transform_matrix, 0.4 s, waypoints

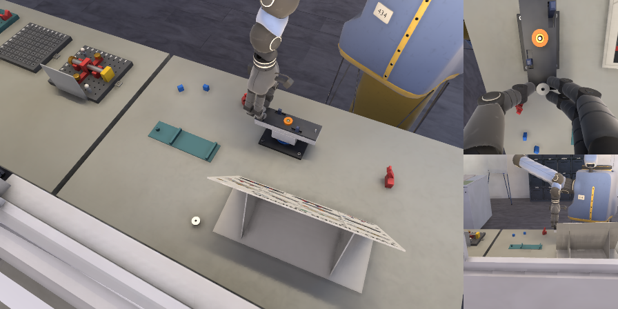R 641 -91 969, 1 0 -100, 96 28 1, 21, tips 0 -22 176, 15 21 178, -15 21 177. Base. Camera 1088 377 1746, -29 -44 -85, -77 63 -6
matrix: -0.278 0.961 0.010 0.641 0.961 0.278 -0.004 -0.091 -0.006 0.008 -1.000 0.969; gripper: 0.021; thumb: 0.000 -0.022 0.176; index: 0.015 0.021 0.178; middle: -0.015 0.021 0.177
base: 0.000 0.000 0.000

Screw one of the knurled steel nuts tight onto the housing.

matrix: -0.824 0.567 0.007 0.642 0.567 0.824 -0.005 -0.091 -0.009 -0.001 -1.000 0.971; gripper: 0.020; index: 0.015 0.019 0.178; middle: -0.015 0.021 0.178
